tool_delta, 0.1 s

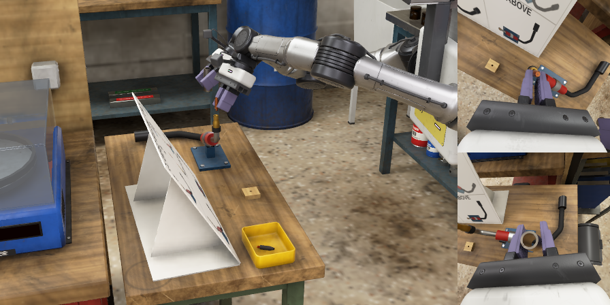R -79 628 1722, -74 56 -37, -45 0 89, 24. L -26 626 1539, -47 82 -33, -59 -1 81, 8. Base. Camera 829, -1 45 90, 100 1 0

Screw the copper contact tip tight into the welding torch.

R500500500500500500476 L498501506500500500492 B500500500
